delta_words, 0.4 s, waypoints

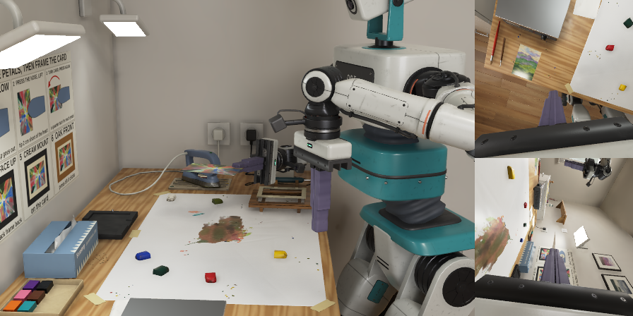R -1 449 1687, -57 -10 -82, 7 -100 7, 0. L 149 409 1124, 0 100 0, -38 0 92, 0. Base. Camera 617, 0 24 97, 100 1 0

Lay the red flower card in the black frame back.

R left 157 down 1 near 4 tipnear 2 cw 28 tipright 6 L right 0 B500500500
